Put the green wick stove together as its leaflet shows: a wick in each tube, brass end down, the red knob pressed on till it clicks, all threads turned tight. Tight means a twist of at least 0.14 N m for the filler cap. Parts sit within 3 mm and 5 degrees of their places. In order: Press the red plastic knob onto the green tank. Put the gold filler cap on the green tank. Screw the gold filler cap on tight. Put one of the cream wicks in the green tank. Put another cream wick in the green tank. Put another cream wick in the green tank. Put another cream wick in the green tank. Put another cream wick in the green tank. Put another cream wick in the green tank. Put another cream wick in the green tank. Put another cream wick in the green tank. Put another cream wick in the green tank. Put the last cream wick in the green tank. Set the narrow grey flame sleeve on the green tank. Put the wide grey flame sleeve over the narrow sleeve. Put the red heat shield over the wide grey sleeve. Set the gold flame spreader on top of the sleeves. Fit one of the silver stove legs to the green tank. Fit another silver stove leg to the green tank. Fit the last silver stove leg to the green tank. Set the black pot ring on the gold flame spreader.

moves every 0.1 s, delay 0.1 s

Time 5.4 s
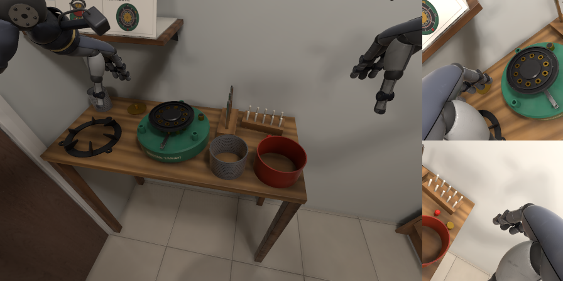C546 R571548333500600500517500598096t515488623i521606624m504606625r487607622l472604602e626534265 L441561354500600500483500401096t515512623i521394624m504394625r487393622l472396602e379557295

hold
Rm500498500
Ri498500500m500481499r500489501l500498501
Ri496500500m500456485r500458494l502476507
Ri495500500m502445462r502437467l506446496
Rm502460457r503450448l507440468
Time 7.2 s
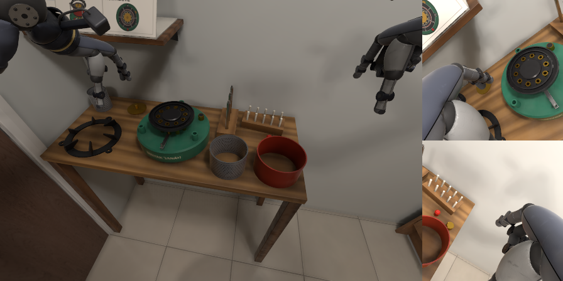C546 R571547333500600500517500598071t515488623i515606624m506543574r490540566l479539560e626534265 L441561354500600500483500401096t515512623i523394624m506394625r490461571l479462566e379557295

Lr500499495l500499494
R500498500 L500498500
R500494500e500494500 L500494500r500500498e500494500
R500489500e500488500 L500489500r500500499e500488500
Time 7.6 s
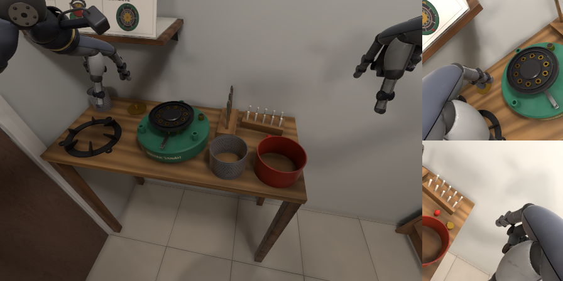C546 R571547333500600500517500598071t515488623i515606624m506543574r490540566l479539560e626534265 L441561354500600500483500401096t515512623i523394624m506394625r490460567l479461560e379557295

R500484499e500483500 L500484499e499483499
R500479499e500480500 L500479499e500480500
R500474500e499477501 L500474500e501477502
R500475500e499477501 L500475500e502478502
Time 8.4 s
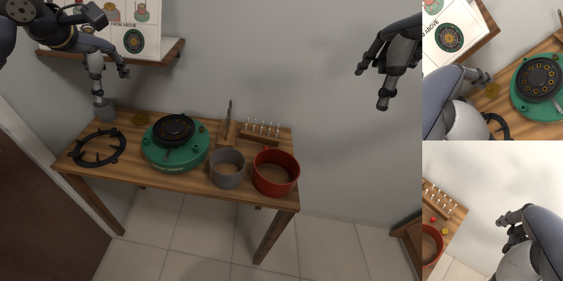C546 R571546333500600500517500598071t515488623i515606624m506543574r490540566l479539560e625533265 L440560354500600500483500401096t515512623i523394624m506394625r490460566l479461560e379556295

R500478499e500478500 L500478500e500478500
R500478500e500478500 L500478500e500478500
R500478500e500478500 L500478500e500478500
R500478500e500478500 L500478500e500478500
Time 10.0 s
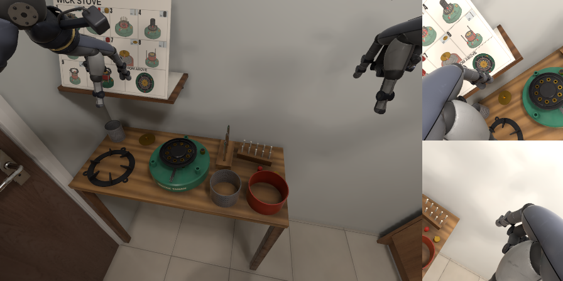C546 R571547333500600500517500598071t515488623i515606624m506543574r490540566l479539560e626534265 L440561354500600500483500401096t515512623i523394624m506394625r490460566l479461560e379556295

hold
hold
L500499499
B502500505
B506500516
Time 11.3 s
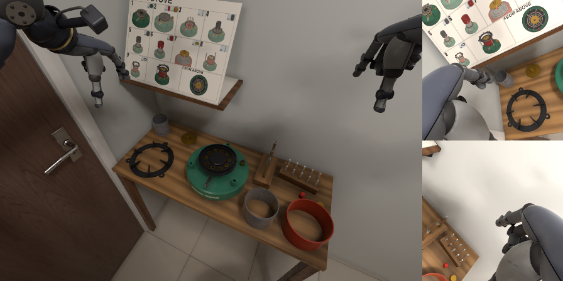C546 R571547333500600500517500598071t515488623i515606624m506543574r490540566l479539560e624533270 L440561354500600500483500401096t515512623i523394624m506394625r490460566l479461560e376556292

B523502565
B520501556
B516501544
B511501532
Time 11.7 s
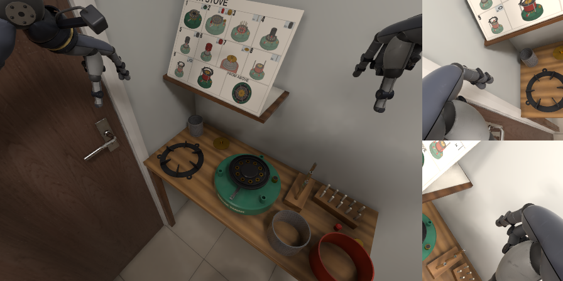C546 R571547333500600500517500598071t515488623i515606624m506543574r490540566l479539560e625533267 L440561354500600500483500401096t515512623i523394624m506394625r490460566l479461560e378556292

R502499497 L502498498 B506500518
R502499496 L503498498 B505500501
B514500481
B529499462
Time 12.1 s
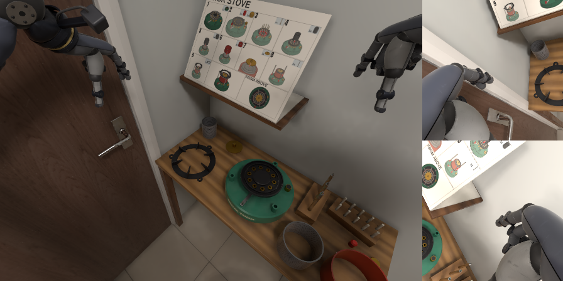C546 R571547333500600500517500598071t515488623i515606624m506543574r490540566l479539560e627534265 L441561354500600500483500401096t515512623i523394624m506394625r490460566l479461560e381556298

R504502505 L504502506 B541498447
R506505510 B547498440
B546498442
R502500499 B539498450
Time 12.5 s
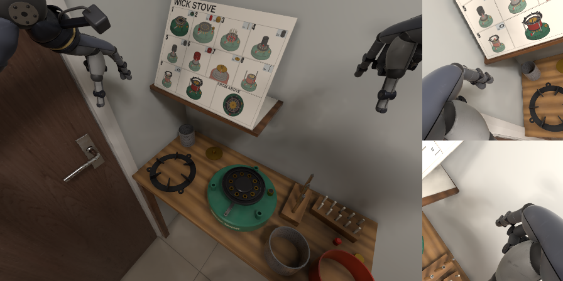C546 R572547332500600500517500598071t515488623i515606624m506543574r490540566l479539560e627534263 L441561354500600500483500401096t515512623i523394624m506394625r490460566l479461560e381556298

B526499466
R497495490
R495496492 L495497491
hold
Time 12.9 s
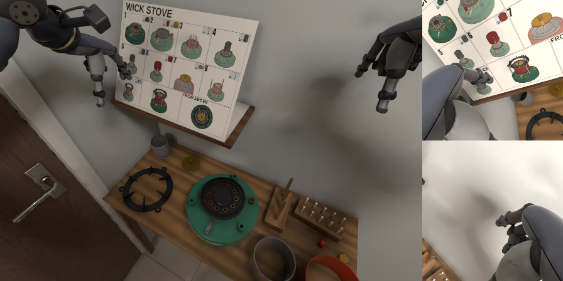C546 R571547332499600499517501598071t515488623i515606624m506543574r490540566l479539560e624533263 L441561354499600499483499401096t515512623i523394624m506394625r490460566l479461560e378556293

L496499498
R501502504
hold
hold
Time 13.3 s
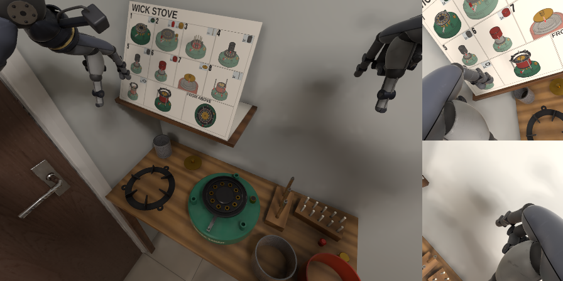C546 R571547333500600500517500598071t515488623i515606624m506543574r490540566l479539560e625534264 L440561354500600500483500401096t515512623i523394624m506394625r490460566l479461560e379556294

hold
hold
hold
hold
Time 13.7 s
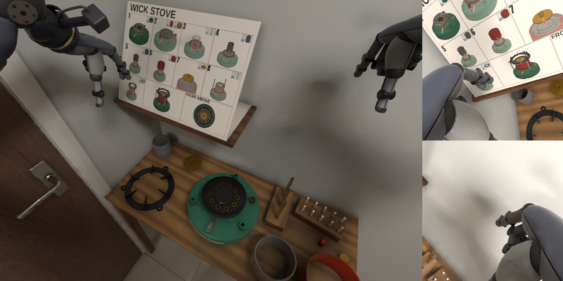C546 R571547333500600500517500598071t515488623i515606624m506543574r490540566l479539560e626534265 L441561355500600500483500401096t515512623i523394624m506394625r490460566l479461560e379556295

Le503505503
Le506512506
Le510517509
Le512519510
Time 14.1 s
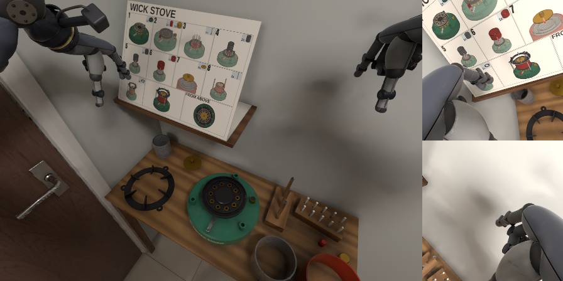C546 R571547333500600500517500598071t515488623i515606624m506543574r490540566l479539560e625533265 L440561354500600500483500401096t515512623i523394624m506394625r490460566l479461560e381560297

Le514519511
Le513517510
hold
hold
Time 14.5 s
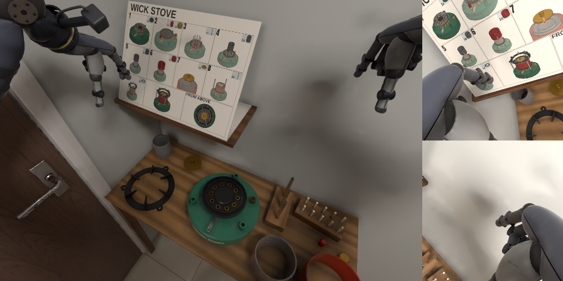C546 R571547333500600500517500598071t515488623i515606624m506543574r490540566l479539560e626534265 L441561354500600500483500401096t515512623i523394624m506394625r490460566l479461560e386567300

hold
hold
hold
hold
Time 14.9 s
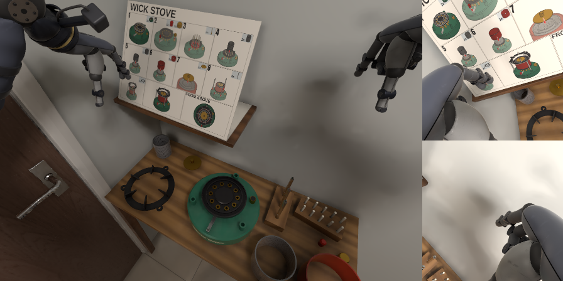C546 R571546333500600500517500598071t515488623i515606624m506543574r490540566l479539560e626533265 L440560355500600500483500401096t515512623i523394624m506394625r490460566l479461560e386567301

Re498507506
Re497516511
Re496520513
Re494519514
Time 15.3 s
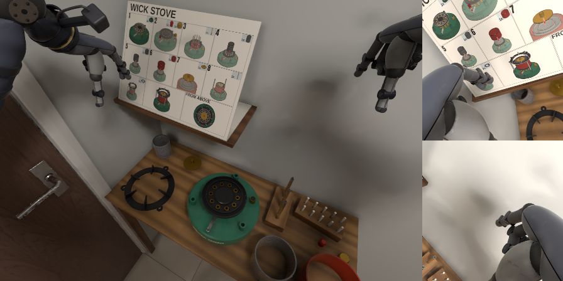C546 R571547333500600500517500598071t515488623i515606624m506543574r490540566l479539560e624539268 L440561354500600500483500401096t515512623i523394624m506394625r490460566l479461560e386567300

Re493518514
hold
hold
hold
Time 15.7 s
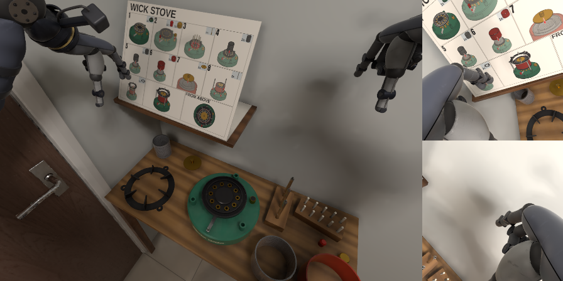C546 R571547333500600500517500598071t515488623i515606624m506543574r490540566l479539560e623544272 L441561354500600500483500401096t515512623i523394624m506394625r490460566l479461560e386567300

R500503499500499500500t500502500i500499500 L500503498t500498501i500503501m500502500
R500508498500498500500t500510501i500491501e504502494 L500508498t500496501i500505501e492499492
R501522497500495500500t500513501i500488501e510506485 L499521497t500482504i500511503m500509501r500500498l500500498e485500483
R503536496500493500500t500515501i500485501e514515479 L498534496t500494501i500502500m500502500r499500500l501500500e482506477
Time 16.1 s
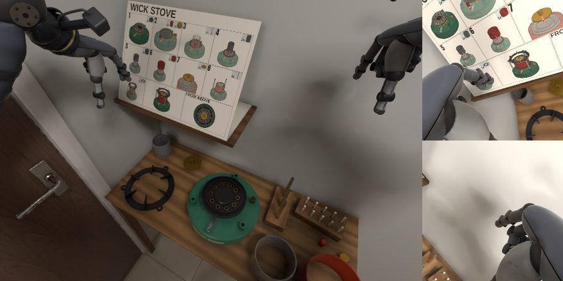C546 R571551332500600500514500599058t515497624i515597625m506543574r490540566l479539560e625545269 L440565354500600500483500401092t515506625i523400626m506397626r490460566l479461559e383567297

R504548494500491500500t500513500i500486500 L498545497500501500500t500502500i501498500m500501500
R506554494500491500500t500513500i500487500 L497551500r500500501l500500501
R508556495500492501500t500514500i500487500 L496554505e488516475
R509556495500493501500t500508500i500493500 L496555508e492516479
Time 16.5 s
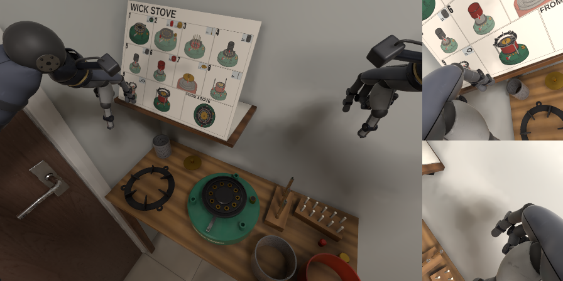C546 R573570330500600500503500600036t515511624i515581625m506543574r490540566l479539560e631555257 L439583354500600500482500402094t515507624i524398626m506398626r490460566l479461560e376572286

R509556494500494500500t500509499i500490499m500500499r500500499l500500499 L496554511e497515485
R510556493500494500500t500499500i500498500m501500500r500500499l501500500 L496553514500501500500e500516489
R512555493500494500500t500502500i500498500m500500501r499500500 L497552518
R513555493500495500500t500505500i500494500m500500501r499500500 L497551520
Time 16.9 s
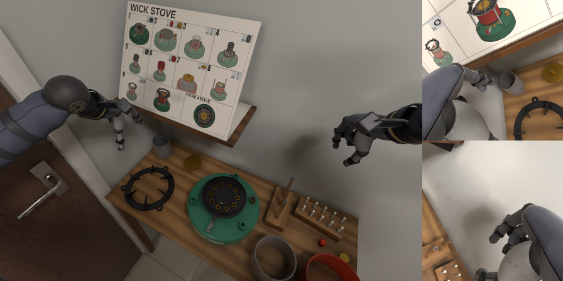C546 R578594328500600499493501600024t515519624i515573625m507543574r490540566l479539559e634562245 L438606359500600499481499402095t515508624i524398626m506398626r490460566l478461560e377580282

R514555493501496500500t501521495i502479495m500500497r500501498l500500498 L498550523
R514555492501497500500t500504500i500497500m500500499r501500500l500499500 L499549526501501500500
R515554490500497500500t500495501i499508501m500500501l500500501 L500548528
R515554489500497501500r500500501l500500501 L500546529
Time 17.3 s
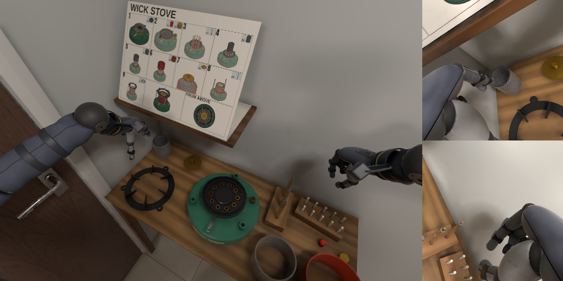C546 R583618324500600500487500599008t515529623i516563624m506543573r490540565l479539559e636565235 L437627369500600499480499402095t515508624i524398626m506398626r490460566l478461560e383589283

R515554489500497500500 L502544532
R515554488500497500500 L503543533
R514553487500497500500 L504540533
R514553485501497500500 L504535531501501500500
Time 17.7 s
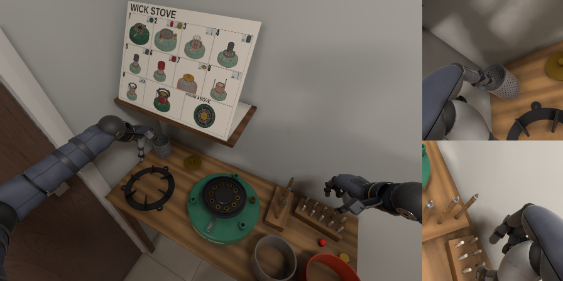C546 R590641320500600499482501598021t515522624i515572625m506543575r490540566l479539560e635569231 L437647382500600499480499402095t515508624i524398626m506398626r490460566l478461560e394597290

R512553484501498500500 L504525523
R510552483500498500500 L503515514
R507550482500498500500 L501505507
R506546484 L501501502
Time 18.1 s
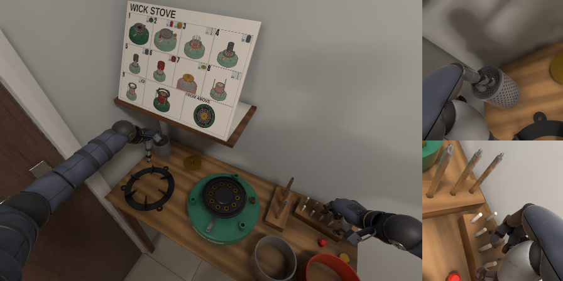C546 R595664313500600499479501598021t515521624i515572625m506543575r490540566l479539560e634575229 L439657390500600499479499402095t515508624i524398626m506398626r490460566l478461560e401600294

R503534489500499500500
R502521494
R501510498
hold
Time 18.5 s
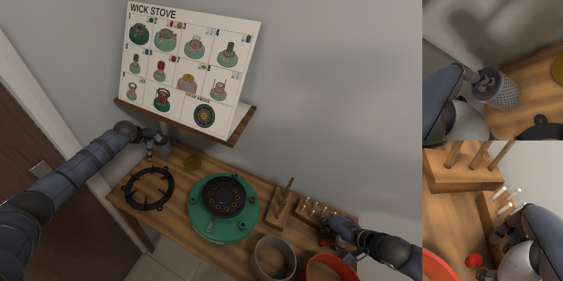C546 R596677308500600499477500597021t515521624i515572625m506543575r490540566l479539560e632580229 L439657391500600500479500402095t515508624i524398626m506398626r490460566l478461560e401600294

hold
hold
hold
Re498506494
Re496511489
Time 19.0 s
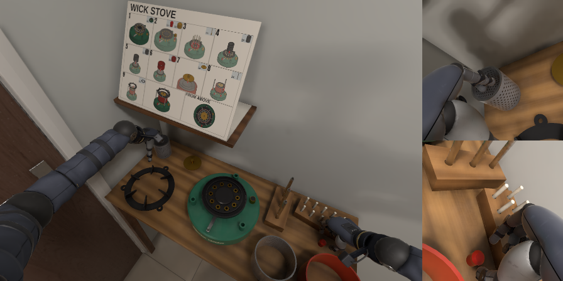C546 R596677309500600500478500597021t515521624i515572625m506543575r490540566l479539560e631581228 L439657391500600500479500402095t515508624i524398626m506398626r490460566l478461560e401600294

Re494514487
Re493514487
R500500500e492515486
Re491517486
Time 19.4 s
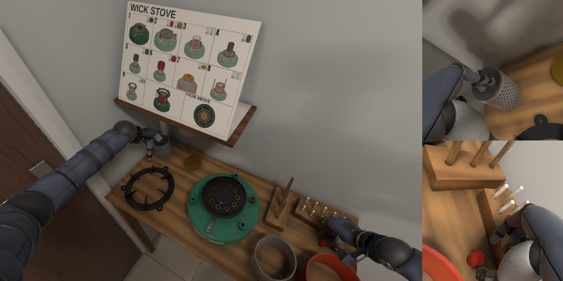C546 R596677309500600500477500597021t515521624i515572625m506543575r490540566l479539560e629587222 L439657391500600500479500402095t515508624i524398626m506398626r490460566l478461560e401600294

Re489519485
Re487520485
Re485521485
Re482523485
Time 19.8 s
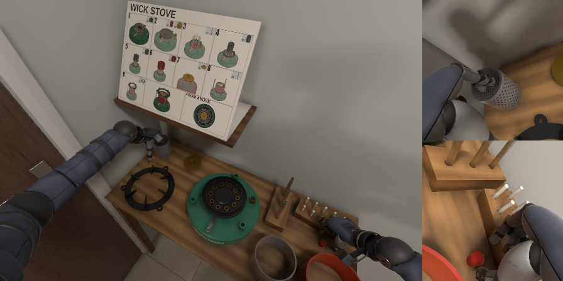C546 R596677309500600500478500597021t515521624i515572625m506543575r490540566l479539560e623595216 L439657391500600500479500402095t515508624i524398626m506398626r490460566l478461560e401600294

Re479525485
Re476527486
Re472528487
Re468529489
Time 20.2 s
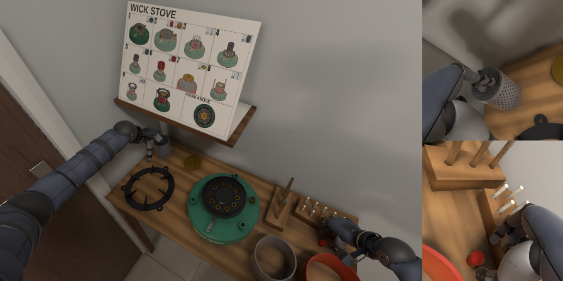C546 R596677309500600500478500597021t515521624i515572625m506543575r490540566l479539560e613606210 L439657391500600500479500402095t515508624i524398626m506398626r490460566l478461560e401600294

Re465529491
Re462529494
Re460528498
Re458526502
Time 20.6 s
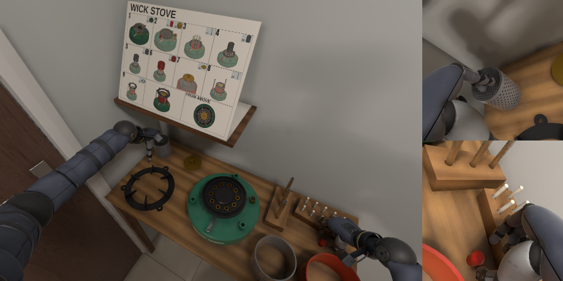C546 R596677309499600500478500597021t515521624i515572625m506543575r490540566l479539560e598619207 L439657391500600500479500402095t515508624i524398626m506398626r490460566l478461560e401600294

Re469517503
hold
hold
hold
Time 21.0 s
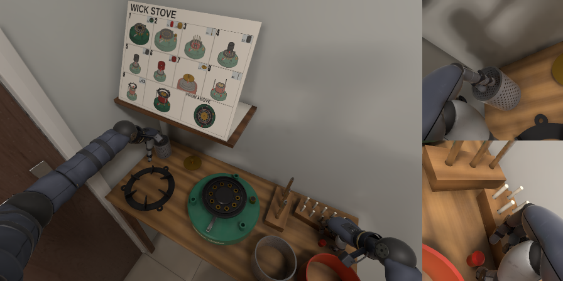C546 R596677308500600500478500597021t515521624i515572625m506543575r490540566l479539560e590623208 L439657391500600500479500402095t515508624i524398626m506398626r490460566l478461560e401600294

R500507498
R499514497
R498518497
R499517499
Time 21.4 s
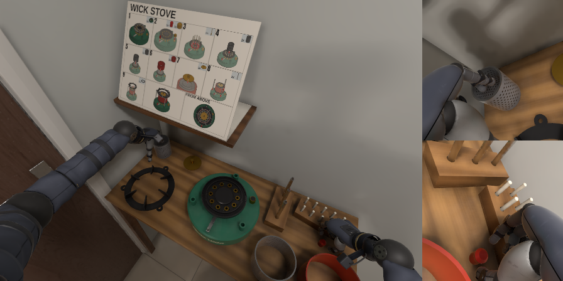C546 R596682308500600499478500597021t515521624i515572625m506543575r490540566l479539560e589623208 L439657391500600500479500402095t515508624i524398626m506398626r490460566l478461560e401600294

R500510500
hold
R500500500
hold
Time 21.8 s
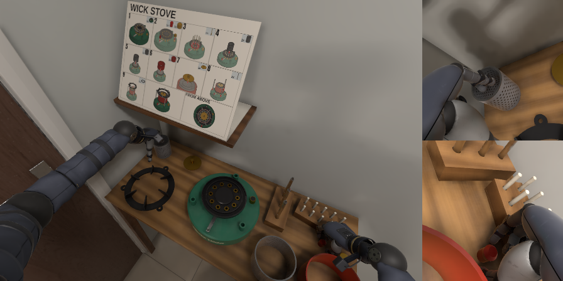C546 R596685308500600500478500597021t515521624i515572625m506543575r490540566l479539560e589624208 L439657391500600500479500402095t515508624i524398626m506398626r490460566l478461560e401600294

Rt500504500i500497500
Rt500505500i500496500
Rt500505500
Rt500504500i500496500
Rt500504500i500496500
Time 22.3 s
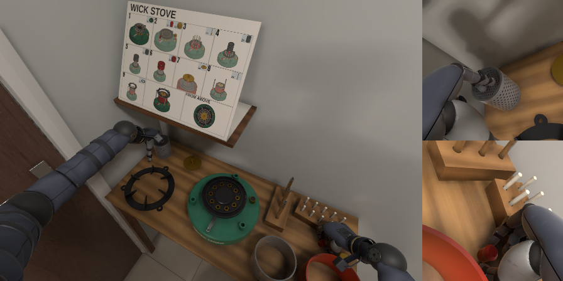C546 R596685308500600500478500597014t515527624i515568625m506543575r490540566l479539560e588624208 L439657391500600500479500402095t515508624i524398626m506398626r490460566l478461560e401600294

Rt500504500i500496500
Rt500504500i500496500
Rt500504500i500496500
Rt499504500i500496500
Rt499500500i500499500
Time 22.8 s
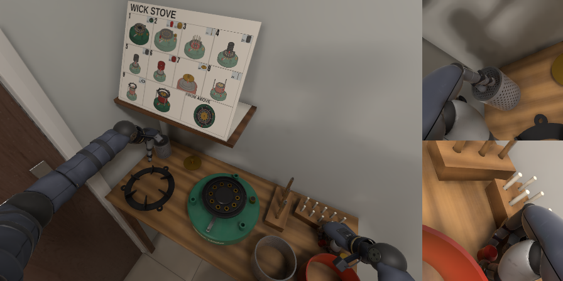C546 R596685308500600500478500597007t516532625i515564625m506543575r490540566l479539560e588624208 L439657391500600500479500402095t515508624i524398626m506398626r490460566l478461560e401600294

Rt501510497i502490497m500500498r500500499l500500499
Rt502521492i503480492m500500497r500500497l501500497
R500499500t503527489i504474489m500500497
R500493500m500500497r500500497l501501497
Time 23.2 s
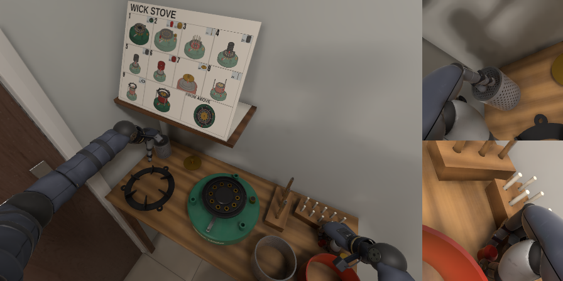C546 R596685308500600500478500597004t515534624i515562625m506543572r490540564l479539558e588624208 L439657391500600500479500402095t515508624i524398626m506398626r490460566l478461560e401600294

R498486500500498500500i503474489m500500497r500500497
R490475501500494500500t506525490m500500497l500500498
R480468501500489500500m500500497r500500497l500500498e508497500
R467467502500486500500t509525490m500500497l500500498
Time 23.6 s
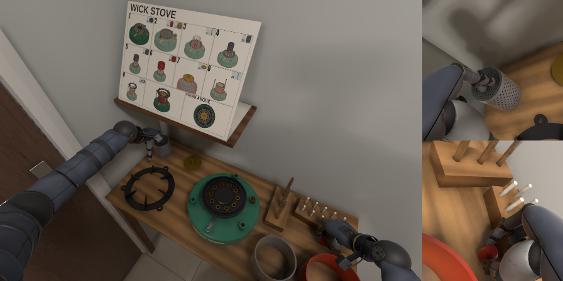C546 R593677308500600500472500596002t512535623i519561625m506543569r490540561l479540555e591622208 L439657391500600500479500402095t515508624i524398626m506398626r490460566l478461560e401600294

R457470503500484500500t509525489m500500497r500501497l500501498
R452474504500484500500 L499500500
R450478504500484501500m500500497l500501498
R449481503500484501500m500501498r499501498
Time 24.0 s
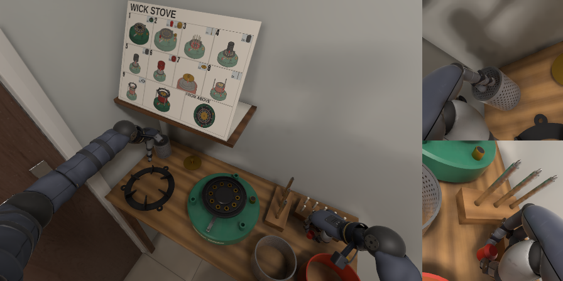C546 R575664309501600500451500587003t516535624i519562625m506543565r490541558l479541553e592623212 L439656391500600500479500402095t515508624i524398626m506398626r490460566l478461560e401600294

R449483503500484501500e491507520
R448485503500484500500
R447487504500484500500m500501499r500502499l500501499
R447489504500485501500
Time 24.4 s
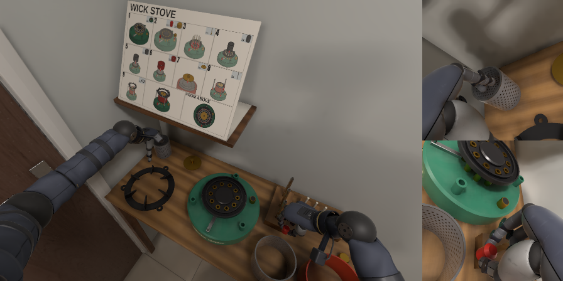C546 R552658310501600500431500573003t517535624i519562625m506544563r490542556l478541551e588626221 L439656391500600500479500402095t515508624i524398626m506398626r490460566l478461560e401600294

R447490504500485501500
R446491503500484500500e479507529
R446493503500484500500e476506530
R446495503499484501500e475504530
